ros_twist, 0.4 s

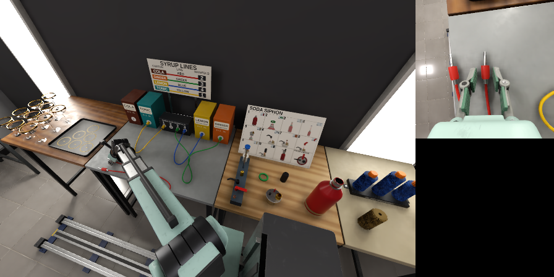R 706 -371 20, 58 -6 -81, -10 -99 0, 33. Base. Head -73 45. Camera -21 92 857, 21 -68 -71, -96 -29 0

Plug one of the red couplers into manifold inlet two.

twist: {linear: {x: 0.000, y: 0.000, z: 0.000}, angular: {x: 0.00, y: 0.00, z: 0.00}}
gripper: {position: 0.000}
cmd_vel: {linear: {x: 0.000, y: 0.000}, angular: {z: 0.000}}
head: {pan: 0.00, tilt: 0.00}
